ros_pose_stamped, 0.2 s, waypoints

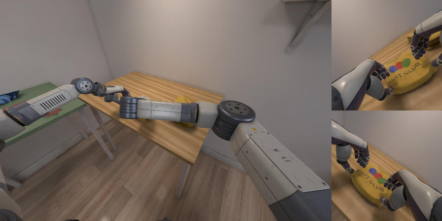R 562 211 72, 30 18 -94, 95 -15 27, 30, tips 15 24 124, 21 69 125, 4 70 125, -13 69 122, -28 72 109. L 622 332 73, 19 -23 -96, -85 45 -27, 30, tips 15 -24 124, 21 -70 125, 4 -69 125, -13 -70 122, -28 -72 109. Base. Head 9 40. Camera 134 14 455, 76 12 -64, 16 -99 0
right_pose: {position: {x: 0.5619, y: 0.2110, z: 0.0719}, orientation: {x: 0.739, y: 0.650, z: 0.174, w: 0.032}}
right_gripper: {position: 0.0304}
right_thumb: {thumb_x: 0.0150, thumb_y: 0.0240, thumb_z: 0.1242}
right_index: {index_x: 0.0207, index_y: 0.0692, index_z: 0.1251}
right_middle: {middle_x: 0.0038, middle_y: 0.0697, middle_z: 0.1251}
right_ring: {ring_x: -0.0127, ring_y: 0.0694, ring_z: 0.1220}
right_little: {little_x: -0.0279, little_y: 0.0716, little_z: 0.1094}
left_pose: {position: {x: 0.6221, y: 0.3317, z: 0.0733}, orientation: {x: -0.504, y: 0.851, z: -0.147, w: 0.022}}
left_gripper: {position: 0.0304}
left_thumb: {thumb_x: 0.0151, thumb_y: -0.0242, thumb_z: 0.1242}
left_index: {index_x: 0.0208, index_y: -0.0696, index_z: 0.1253}
left_middle: {middle_x: 0.0041, middle_y: -0.0695, middle_z: 0.1251}
left_ring: {ring_x: -0.0128, ring_y: -0.0697, ring_z: 0.1216}
left_little: {little_x: -0.0278, little_y: -0.0717, little_z: 0.1091}
base: {forward: 0.0000, left: 0.0000, turn_left: 0.000}
head: {pan: 0.160, tilt: 0.700}

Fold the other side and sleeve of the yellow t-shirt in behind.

right_pose: {position: {x: 0.5684, y: 0.2080, z: 0.0879}, orientation: {x: 0.713, y: 0.684, z: 0.153, w: 0.014}}
right_gripper: {position: 0.0311}
right_thumb: {thumb_x: 0.0150, thumb_y: 0.0242, thumb_z: 0.1242}
right_index: {index_x: 0.0206, index_y: 0.0693, index_z: 0.1246}
right_middle: {middle_x: 0.0034, middle_y: 0.0706, middle_z: 0.1255}
right_ring: {ring_x: -0.0126, ring_y: 0.0695, ring_z: 0.1220}
right_little: {little_x: -0.0279, little_y: 0.0716, little_z: 0.1093}
left_pose: {position: {x: 0.6287, y: 0.3287, z: 0.0893}, orientation: {x: -0.525, y: 0.842, z: -0.124, w: 0.023}}
left_gripper: {position: 0.0312}
left_thumb: {thumb_x: 0.0152, thumb_y: -0.0243, thumb_z: 0.1242}
left_index: {index_x: 0.0204, index_y: -0.0699, index_z: 0.1252}
left_middle: {middle_x: 0.0041, middle_y: -0.0700, middle_z: 0.1257}
left_ring: {ring_x: -0.0130, ring_y: -0.0703, ring_z: 0.1219}
left_little: {little_x: -0.0278, little_y: -0.0718, little_z: 0.1091}
